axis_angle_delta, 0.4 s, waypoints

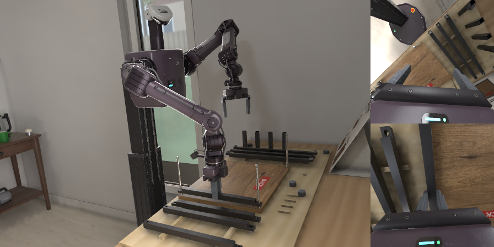R 489 -329 52, 0 0 -100, 0 100 0, 20. L 407 111 272, 0 0 -100, 71 70 0, 110. Base. Camera 986 -1300 564, -52 83 -21, 85 51 -9

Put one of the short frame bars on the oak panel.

right position: 0.0 0.0 -1.2; rotation: -0.07 -0.97 -0.23 0.2; gripper: 0.0
left position: 0.0 0.0 0.0; rotation: 0.54 0.83 -0.13 0.1
base: 0.0 0.0 0.0
